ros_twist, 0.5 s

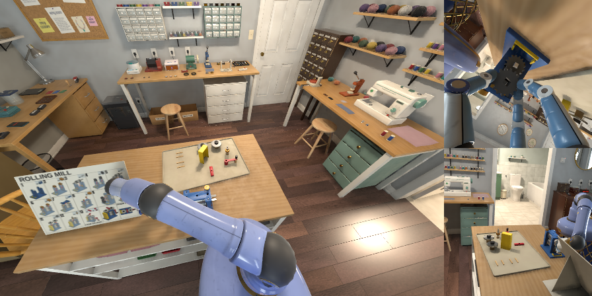R 383 311 91, -10 -83 -56, 99 -2 -14, 23, tips 0 -47 146, 6 2 147, -4 3 146. Base. Camera 20 137 784, 69 -12 -72, -17 -98 0

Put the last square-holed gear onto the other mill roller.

twist: {linear: {x: 0.000, y: -0.008, z: 0.003}, angular: {x: -0.02, y: -0.03, z: 0.06}}
gripper: {position: 0.034}
thumb: {thumb_x: 0.000, thumb_y: 0.000, thumb_z: 0.000}
index: {index_x: 0.000, index_y: 0.000, index_z: 0.000}
middle: {middle_x: 0.000, middle_y: 0.000, middle_z: 0.000}
cmd_vel: {linear: {x: 0.000, y: 0.000}, angular: {z: 0.000}}
